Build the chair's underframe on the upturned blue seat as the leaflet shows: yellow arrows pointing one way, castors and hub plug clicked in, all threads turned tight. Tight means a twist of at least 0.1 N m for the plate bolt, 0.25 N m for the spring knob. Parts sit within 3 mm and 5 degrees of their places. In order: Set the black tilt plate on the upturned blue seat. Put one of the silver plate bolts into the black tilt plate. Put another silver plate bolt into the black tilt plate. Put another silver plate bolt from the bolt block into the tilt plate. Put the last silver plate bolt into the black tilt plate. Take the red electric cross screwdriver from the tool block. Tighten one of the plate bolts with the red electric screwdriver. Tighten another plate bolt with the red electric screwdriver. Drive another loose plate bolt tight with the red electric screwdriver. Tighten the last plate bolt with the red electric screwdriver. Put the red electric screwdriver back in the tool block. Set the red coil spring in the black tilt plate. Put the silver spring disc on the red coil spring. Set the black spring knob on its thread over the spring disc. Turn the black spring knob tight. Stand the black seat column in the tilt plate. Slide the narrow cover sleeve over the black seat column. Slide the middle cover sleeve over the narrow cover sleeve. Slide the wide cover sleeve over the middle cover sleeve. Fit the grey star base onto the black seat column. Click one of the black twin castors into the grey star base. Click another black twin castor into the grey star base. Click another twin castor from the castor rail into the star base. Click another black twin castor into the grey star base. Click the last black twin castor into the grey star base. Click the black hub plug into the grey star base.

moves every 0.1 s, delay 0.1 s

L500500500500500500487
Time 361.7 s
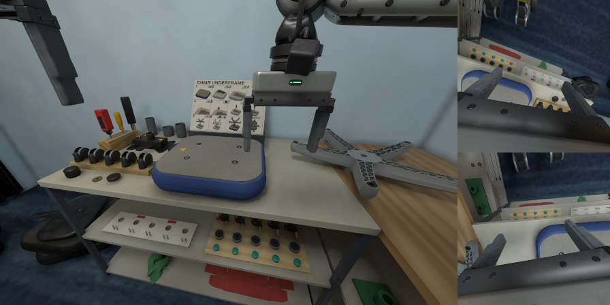C527 R522531311500600500400500503110e582488273 L437507293500600500400500503110e396480241 E502527

L491507499500496500500
L477517499500489500500
L472521499500486500500
L478519499500487500500
L488512499500492500500
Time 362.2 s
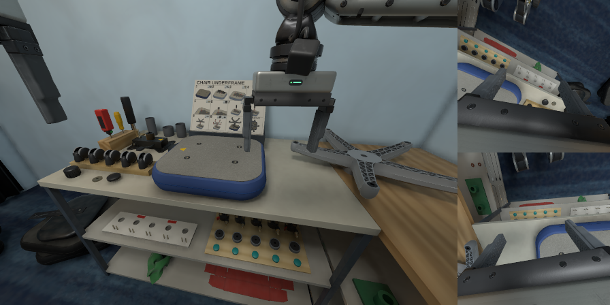C527 R522531311500600500400500503110e582488273 L428513292500600500401500488097e390484238 E502527

L495505500
L499501500
hold
hold
R500498500 L500498500
R500494500e500494500 L500493500e500493500
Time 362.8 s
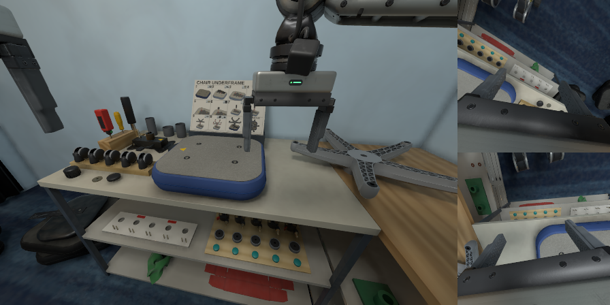C527 R522531311500600500400500503110e582488273 L426516292500600500401500483097e388487237 E502527

R500487500e500487500 L500487500e500486500
R500481500e500481500 L500482500e500481500
R500477500e499479500 L500477500e501478500
R500474500e499477499 L500473500e502477500
R500476500e499478500 L500476500e501478500
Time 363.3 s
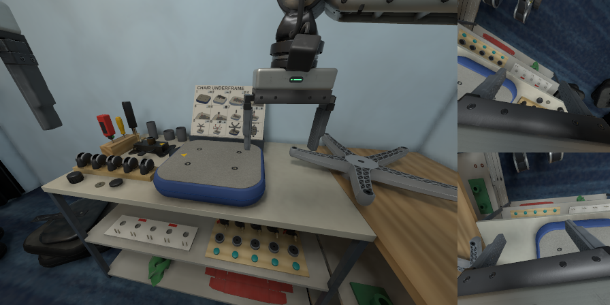C527 R522530311500600500400500503110e582489273 L426514292500600500401500483097e388487237 E502527

R500479500e500479500 L500480500e500479500
R500481500e500480500 L500481500e500479500
R500480500e500480500 L500479500e500480500
R500480500e500480500 L500480500e500480500
R500480500e500480500 L500481500e500480500
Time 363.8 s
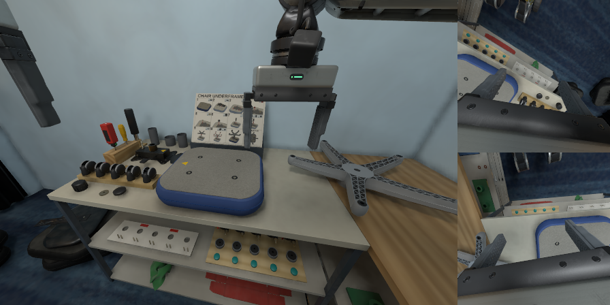C527 R522529311500600500400500503110e582489273 L426514292500600500401500483097e388487237 E502527

R500480500e500480500 L500480500e500480500
R500480500e500480500 L500480500e500480500
R500480500e500480500 L500480500e500480501
R500480500e500480500 L500480500e500480500
R500481500e500480500 L500481500e500480500
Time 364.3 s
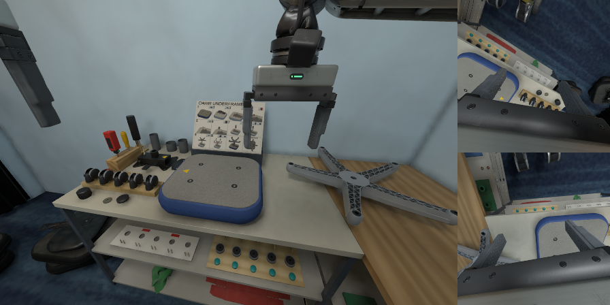C527 R522529311500600500400500503110e582489273 L426514292500600500401500483097e388487237 E502527

R500481500e500480500 L500481500e500480500
R500483500e501481501 L500482500e499481500
R500487500e502482501 L500487500e497483500
R500494500 L500494500
hold
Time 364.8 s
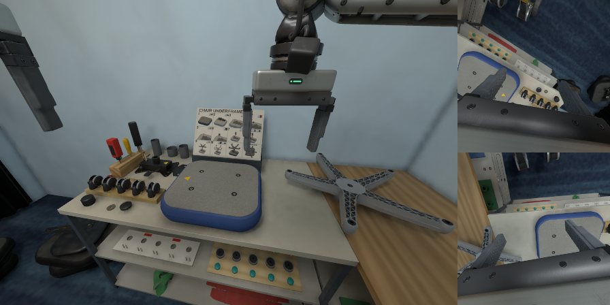C527 R522530310500600500400500503110e582488273 L426515292500600500401500483097e388486237 E502527

hold
hold
hold
R500499500
B500500503
B500500510
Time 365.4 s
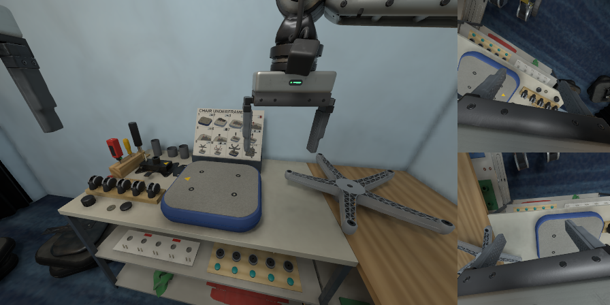C527 R522531311500600500400500503110e582488273 L426516292500600500401500483097e388487237 E502527

B500500520
L500500500500499500500 B500500530
R499500500 B500500539
L499500499 B500500547
B500500554
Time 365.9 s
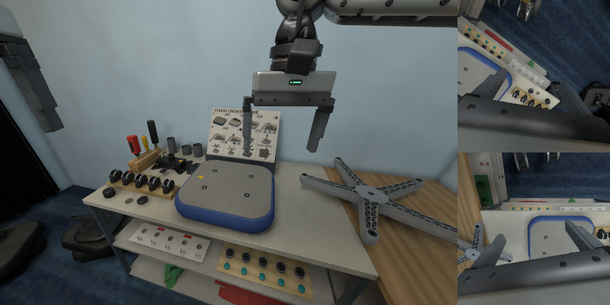C527 R522531311500600500400500503110e582488273 L426516292500600500402500482097e388486237 E502527

B500500561
R499500500 B500500567
B500500573
B500500577
R500499500 B500500579
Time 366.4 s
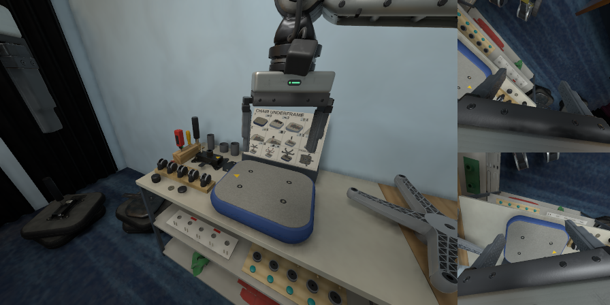C527 R521531311500600500400500503110e583488271 L426516292500600500402500482097e388487240 E502527

B500500581
B500500582
B500500581
B500500579
R500500500 B500500577
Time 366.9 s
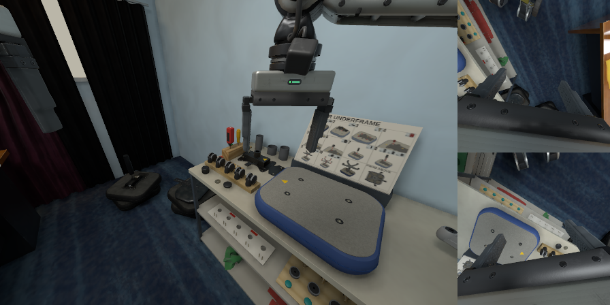C527 R521531311500600500400500503110e583488271 L426516292500600500402500482097e388487240 E502527

B500500573
B500500568
B500500562
B500500555
R501500500 B500500548
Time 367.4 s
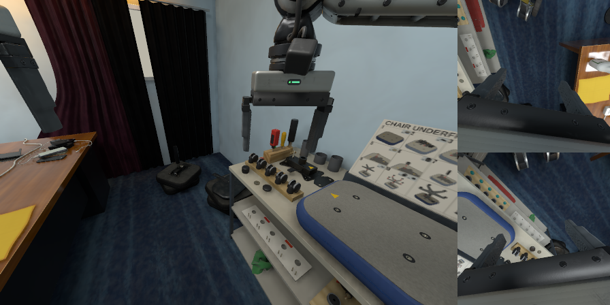C527 R521531311500600500400500503110e583488271 L426516292500600500402500482097e388487239 E502527

B500500540
B500500531
B500500521
R501500500 L501500501 B500500511
B502500503
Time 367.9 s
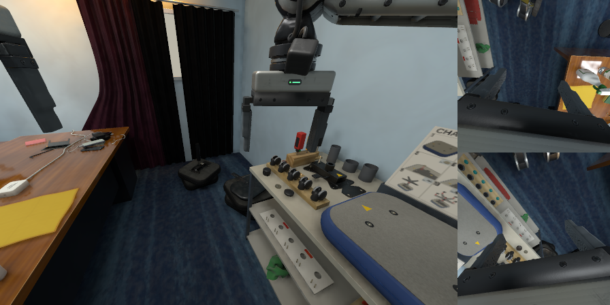C527 R521531311500600500400500503110e582488273 L426516292500600500402500482097e388487237 E502527

B508500500
B518500500
B528500500
B538500500
B547500499
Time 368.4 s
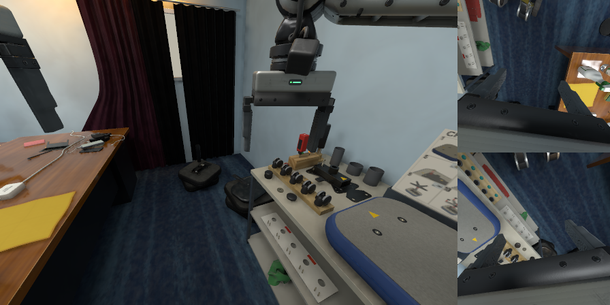C527 R522531311500600500400500503110e582488273 L426516292500600500402500482097e388487237 E502527

B554500499
B559500500
B564500500
B567500500
B569500499
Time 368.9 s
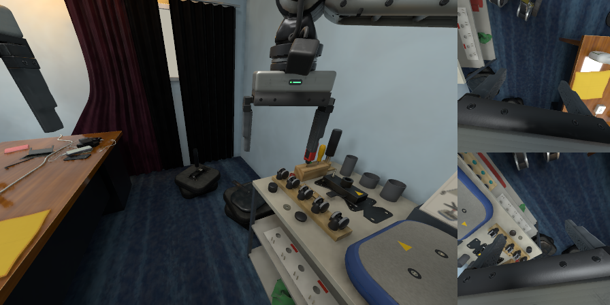C527 R522531311500600500400500503110e582488270 L426516292500600500402500482097e388487233 E502527

B568500499
B567500499
B564500500
B560500500
B553500500
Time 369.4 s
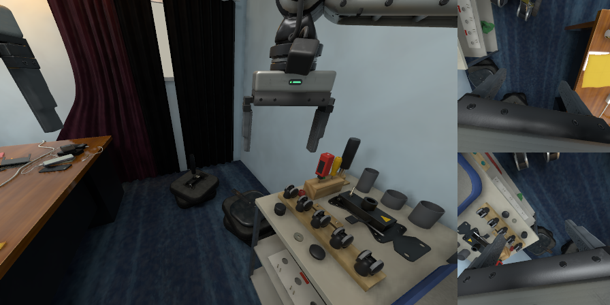C527 R522531311500600500400500503110e582488270 L426516292500600500402500482097e388486233 E502527

B546500499
B538500499
B529500500
B520500500
R500499498 B510500500
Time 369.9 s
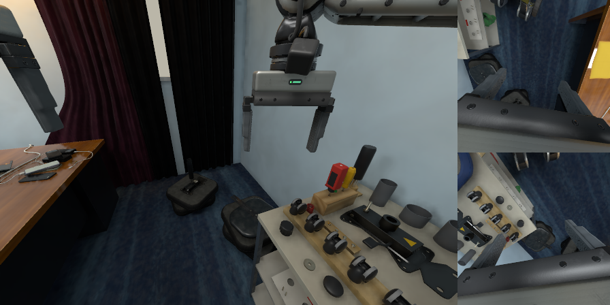C527 R522531311500600500400500503110e582488272 L426516292500600500402500482097e388486235 E502527

hold
hold
B501500500
B503500500
B505500500
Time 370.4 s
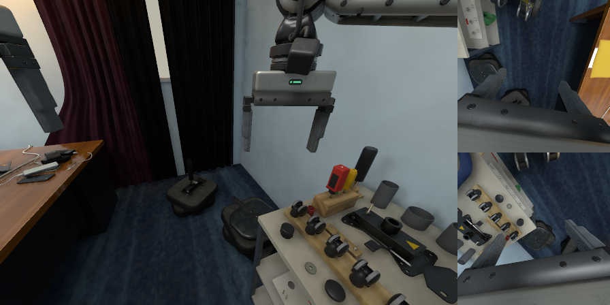C527 R522531311500600500400500503110e582488273 L426516292500600500402500482097e388486237 E502527

B506500500
B506500500
B506500500
B507500500
B508500500
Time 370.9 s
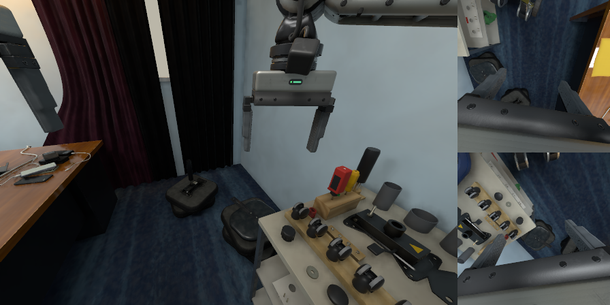C527 R522531311500600500400500503110e582488273 L426516292500600500402500482097e388486237 E502527

B509500500
B509500500
B510500500
B510500500
B510500500
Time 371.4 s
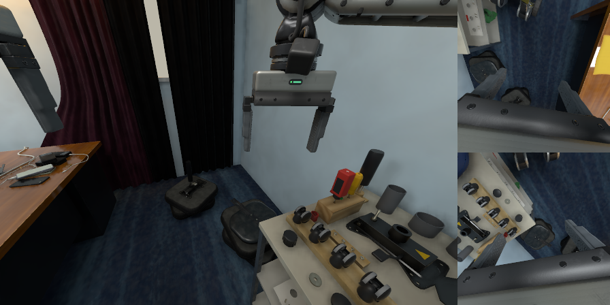C527 R522531311500600500400500503110e582488273 L426516292500600500402500482097e388486237 E502527

B510500500
B511500500
B511500500
B511500500
B511500500
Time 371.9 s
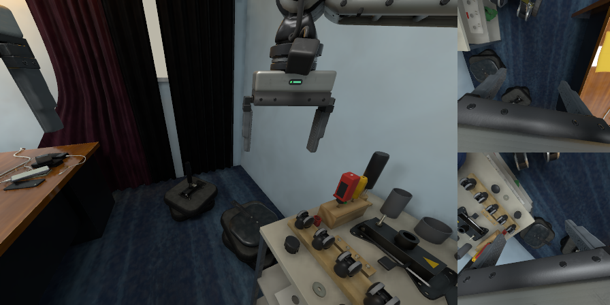C527 R522531311500600500400500503110e582488272 L426516292500600500402500482097e388486236 E502527

B511500500
B510500500
B510500499
B510500499
B509500500
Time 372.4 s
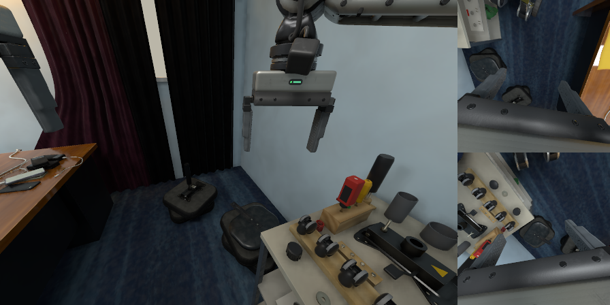C527 R522531311500600500400500503110e582488273 L426516292500600500402500482097e388486236 E502527

B508500500
B508500500
B508500500
B507500500
B506500500
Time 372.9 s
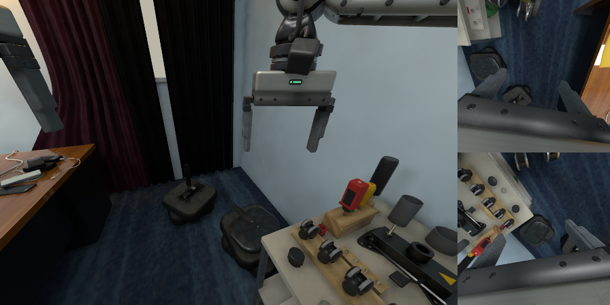C527 R522531311500600500400500503110e582488273 L426516292500600500402500482097e388486236 E502527

B505500500
B504500500
B503500500
B502500500
hold
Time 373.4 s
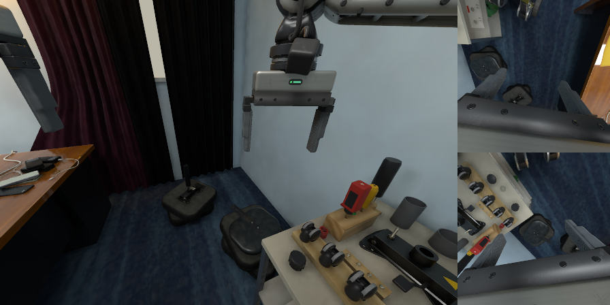C527 R522531311500600500400500503110e582488273 L426516292500600500402500482097e388486237 E502527

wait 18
B500500497
B500500492
B500500486
B500500481
B499500475
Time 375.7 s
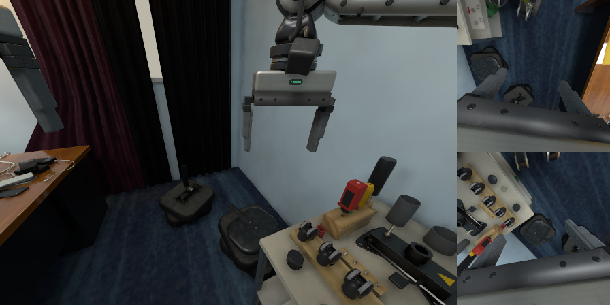C527 R522531311500600500400500503110e582488273 L426516292500600500402500482097e388486237 E502527

B499500470
L501500500 B499500465
R501500500 B499500460
B499500455
B499500450
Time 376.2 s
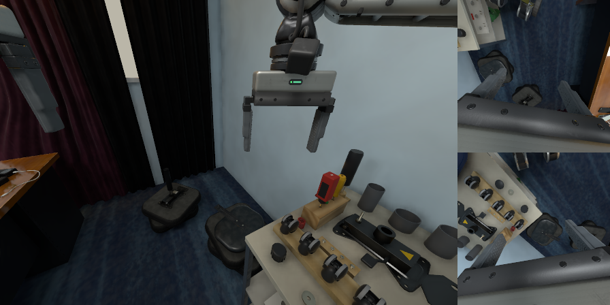C527 R522531311500600500400500503110e582488273 L426516292500600500402500482097e388486237 E502527

B499500445
B499500441
B499500438
B499500434
B499500430
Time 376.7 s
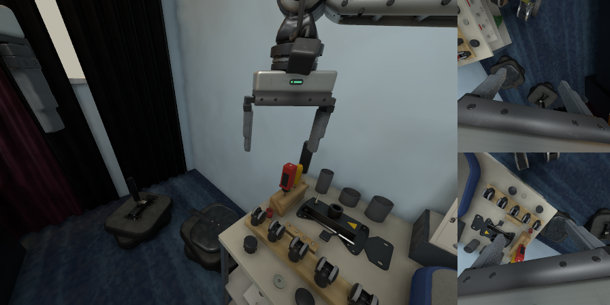C527 R522531311500600500400500503110e584488271 L426516292500600500402500482097e388486239 E502527

R501500500 L501500501 B499500427
B498500425
B498500422
B498500419
B499501417
